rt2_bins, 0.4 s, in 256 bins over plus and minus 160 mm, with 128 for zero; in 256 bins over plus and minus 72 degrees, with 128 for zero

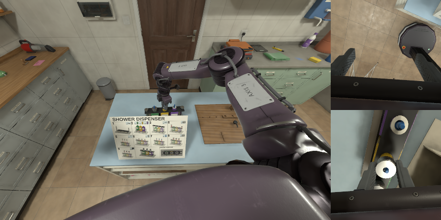R 598 -162 166, 0 0 -100, -99 -17 0, 35. L 325 485 457, 0 0 -100, 0 -100 0, 110. Base. Head -17 52. Camera 127 -20 753, 59 -19 -79, -30 -95 0

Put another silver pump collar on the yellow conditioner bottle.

0 127 129 128 128 127 100 255 128 128 128 128 128 128 0 128 128 128 128 128
